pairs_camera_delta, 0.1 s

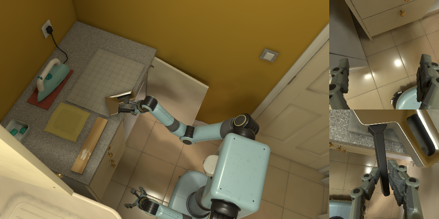R -186 4 1601, -47 15 87, 18 -95 26, 14. L -185 519 1613, -51 4 86, 67 -60 43, 104. Camera 2403, 9 -45 -89

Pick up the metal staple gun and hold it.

R: position x=+6 y=+9 z=+6 rotation rx=-0.4 ry=+1.6 rz=+2.8 grip=-14 | L: position x=+0 y=+0 z=+0
